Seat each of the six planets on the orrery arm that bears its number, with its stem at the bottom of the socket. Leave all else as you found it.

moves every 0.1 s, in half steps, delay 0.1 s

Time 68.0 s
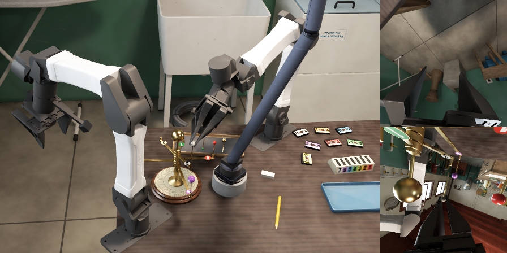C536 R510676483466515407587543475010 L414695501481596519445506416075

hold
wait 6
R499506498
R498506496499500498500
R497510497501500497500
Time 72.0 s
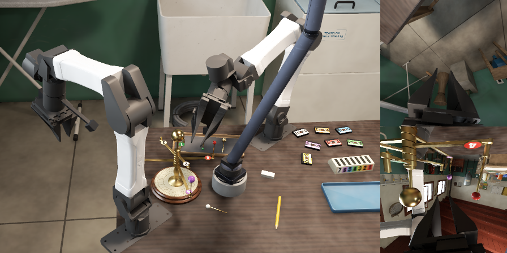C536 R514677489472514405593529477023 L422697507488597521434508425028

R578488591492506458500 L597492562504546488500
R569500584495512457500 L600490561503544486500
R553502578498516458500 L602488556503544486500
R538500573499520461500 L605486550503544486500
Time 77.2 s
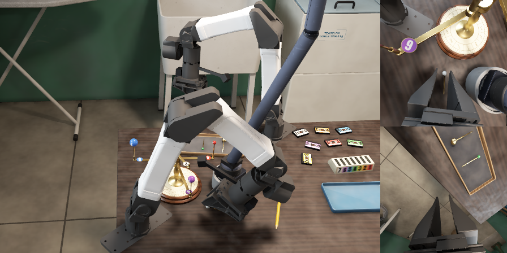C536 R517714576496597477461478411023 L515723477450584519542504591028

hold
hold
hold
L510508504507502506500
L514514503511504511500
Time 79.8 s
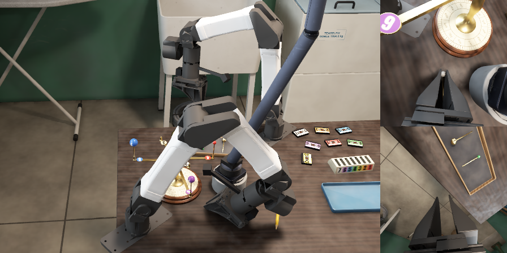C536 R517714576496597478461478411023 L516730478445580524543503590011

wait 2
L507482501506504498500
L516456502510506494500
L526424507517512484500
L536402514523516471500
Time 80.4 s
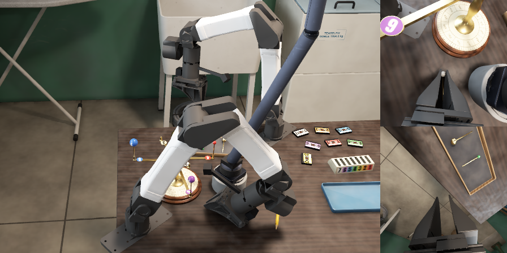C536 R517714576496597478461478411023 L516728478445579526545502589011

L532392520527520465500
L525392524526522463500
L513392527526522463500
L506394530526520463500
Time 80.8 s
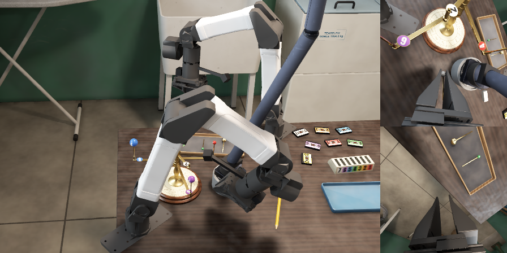C536 R517714576496597478461478411023 L521712481463583541552482583011

L495396535526520463500
L483398539527518465500
L469394545524516464500
L453394549523512467500
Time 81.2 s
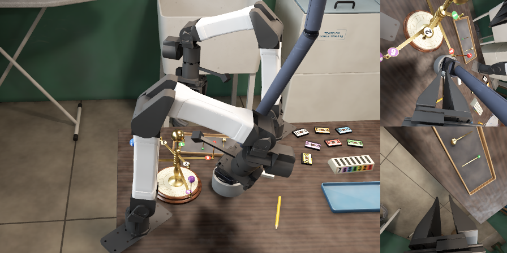C536 R517714576496597478461478411023 L522695486486582556554459573011

L440400555515510474500
L431412563508506482500
L430432567498504494500
L438452571489502505500
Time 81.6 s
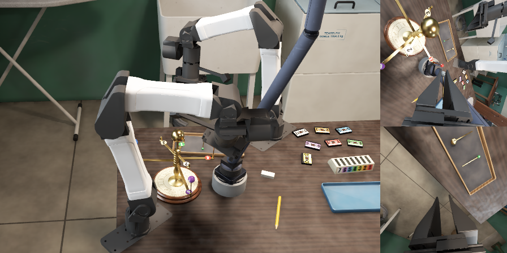C536 R517714576496597478461478411023 L514679495504578563550444566011

L457482574476502516500
L470508581470502523500
L483532591467500524500
L490552603467500524500
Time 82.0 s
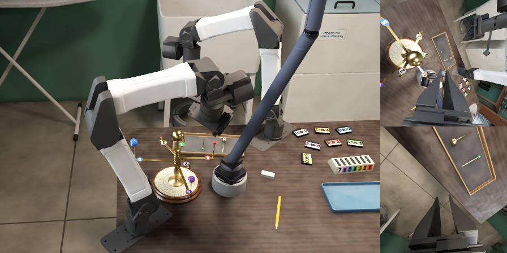C536 R517714576496597478461478411023 L506675508498584554555456571011

L496568607470496523500
L497578605475494523500
L496586601482494525500
L492594598486492525500
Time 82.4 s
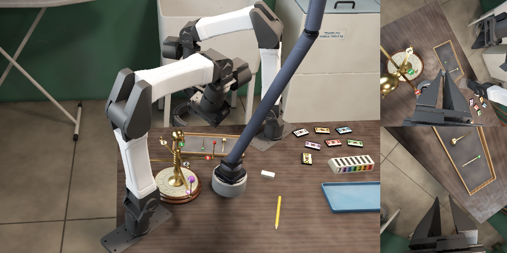C536 R517714576496597478461478411023 L504685524483591538559478578011

L485606590490492528500
L479614582490494530500
L475622571491496532500
L472624559493496531500
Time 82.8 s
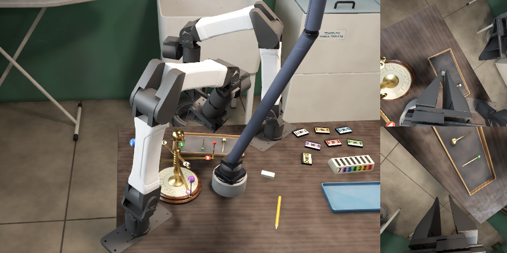C536 R517714576496597478461478411023 L503702540468590531558493581011

L472618544494500528500
L476604531496502523500
L481578516498504516500
L484554509500506511500
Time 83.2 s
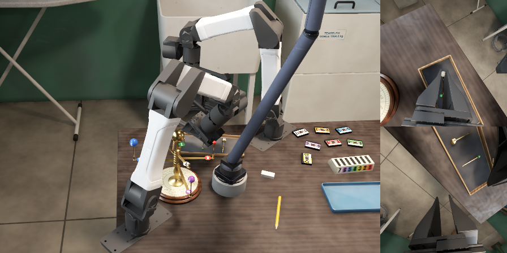C536 R517714576496597478461478411023 L500721549455585528557503582011

L488532503
hold
hold
hold
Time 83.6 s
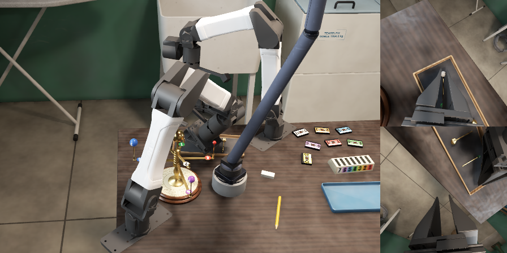C536 R517714576496597478461478411023 L499727550453583530559504580011

hold
L491516499
L491524499
L493528499
L494528500
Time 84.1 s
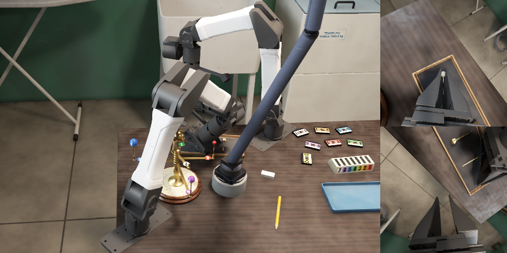C536 R517714576496597478461478411023 L498729549453583530559505580011

L494522500
L494518500
L493516499
L493512499497500503513
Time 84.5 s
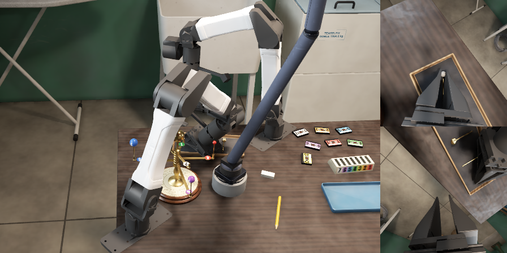C536 R517714576496597478461478411023 L499731550453583530559504580011

hold
L492510497
hold
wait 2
L496482495498494496500
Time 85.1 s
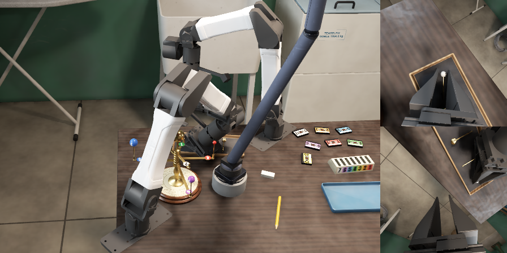C536 R517714576496597478461478411023 L499732550453583530560504580024

L493456494500488489500
L470434484501480480500
L446420479500472474500
L427420475501466471500
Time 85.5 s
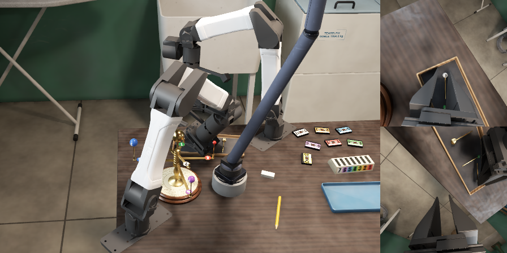C536 R517714576496597478461478411023 L495726547456586525554503584024

L420430468499464470500
L415442461497466471500
L414448453497466471500
L412450447499466470500
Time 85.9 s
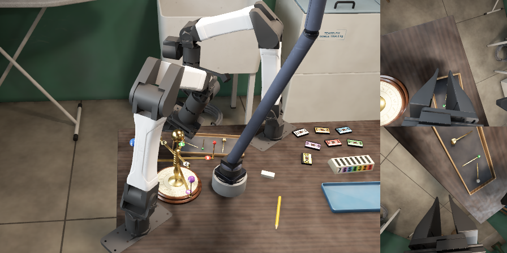C536 R517714576496597478461478411023 L482715543467593517536496593024

R499500503501502497503 L413448445499466470500
R491498489 L416448441501464470500
R482498471503502497500 L420452435501464471500
R466504443505504491500 L427456432504464472500
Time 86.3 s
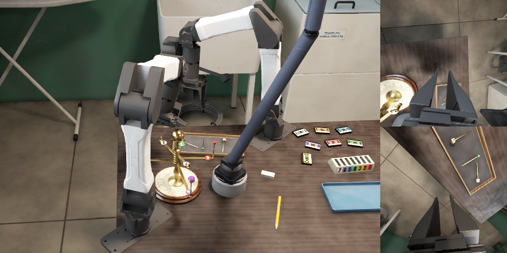C536 R517714575496597477461478411026 L469707536478597512517491598024

R455514417507504486500 L434460428505464474500
R450524399510506481500 L441464423505462474500
R452532397513508480500 L445468419505462476500
R452540403513508484500 L451474416507462475500
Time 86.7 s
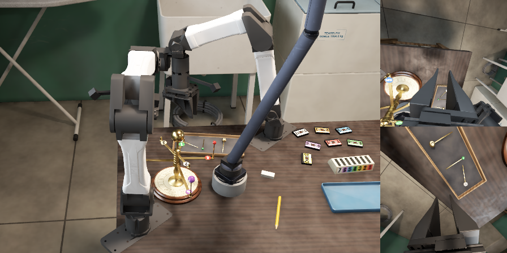C536 R511716563502598480457483411026 L457700526491599512494487599024

R456548419512508487500 L454478417508462477500
R473548444510506487500 L456476423511464478500
R490544470506504489500 L460472432512468482500
R498530486 L467476444509474485500
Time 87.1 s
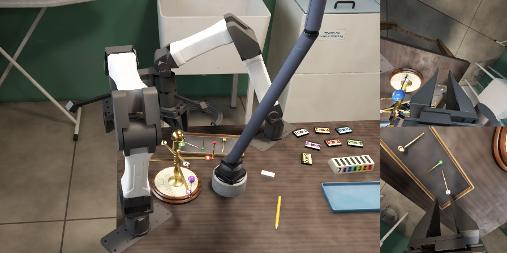C536 R504724549511599487452494413026 L447695512501598518467484593024

L474480457506480489500
L483486474
L491486489506494498500
hold
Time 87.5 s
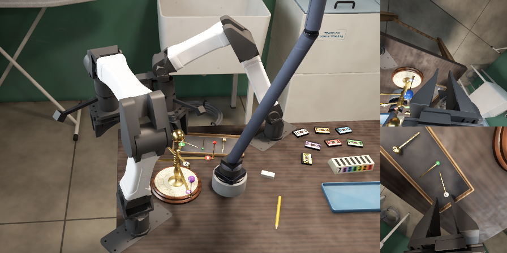C536 R504725548512598487451494413026 L443693505505598520456484588024

hold
hold
R498510494502490499500
R496514491502482499500
R498526490502482499500
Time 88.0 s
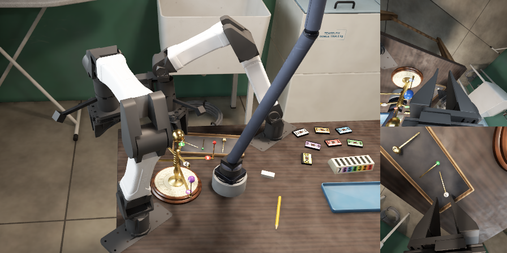C536 R504725548512598487451494413026 L443693505505598521455484588024

R497534493502488499500
R497532497
R502526499
R506518500501496497500
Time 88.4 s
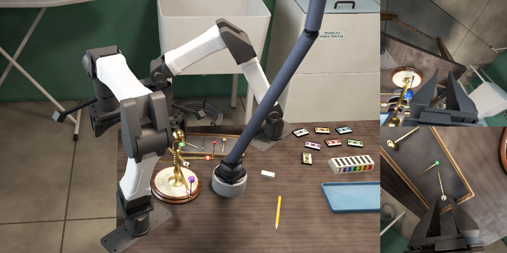C536 R503729546513599488458495409026 L443693505505598521455484588024

R506514500
hold
hold
R506512500501498497497
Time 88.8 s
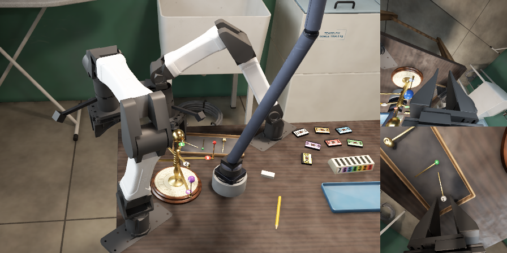C536 R503730546513599488459495409026 L443692505505598521455484588024

hold
R506512500501496497497
hold
R507512501503498497497
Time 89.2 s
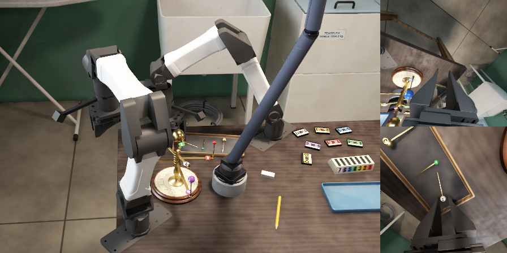C536 R503730546512598488459494409021 L443692505505598521455484588024

hold
R507512501503498497497
hold
R507512501501498497497
